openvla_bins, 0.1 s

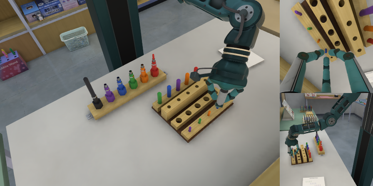R 248 20 569, 11 63 77, 42 -73 54, 15, tips 0 -16 152, 14 8 152, -14 8 152. Camera 546, -11 -63 -77

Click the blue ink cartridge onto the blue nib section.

129 131 131 128 128 128 26 128 128 128 128 128 128 128 128 128
